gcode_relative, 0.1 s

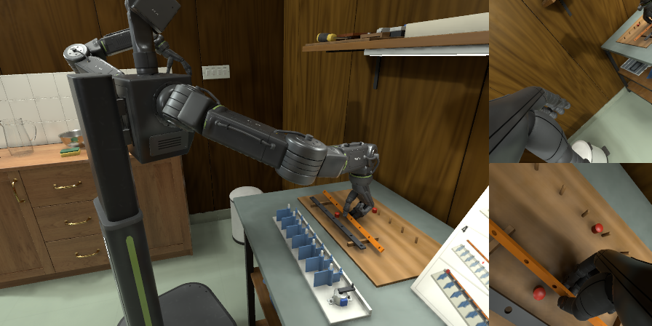R 474 -428 828, -56 18 -81, 73 -36 -58, 2, tips 13 32 104, 20 46 105, 5 47 105, -8 35 51, -18 34 46. L 292 359 1231, 0 0 -100, -90 43 0, 81, tips 13 10 103, 18 -89 104, 3 -90 105, -11 -90 102, -24 -88 86. Camera -208 -868 1310, 52 77 -36, 82 -58 -4

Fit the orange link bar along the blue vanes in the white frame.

T1 G91 G1 X0.0 Y0.0 Z0.0 A0.0 B0.0 C0.0 S0.0
